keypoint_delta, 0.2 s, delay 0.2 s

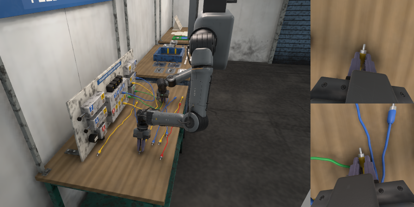R 57 853 1539, 9 93 36, 97 0 -26, 14. L -102 853 948, -10 93 -36, -96 0 27, 14. Base. Camera 871, -1 49 87, 100 2 0

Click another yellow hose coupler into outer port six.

R521438480515492512488491521 L536436501509500499483500505 B500500500
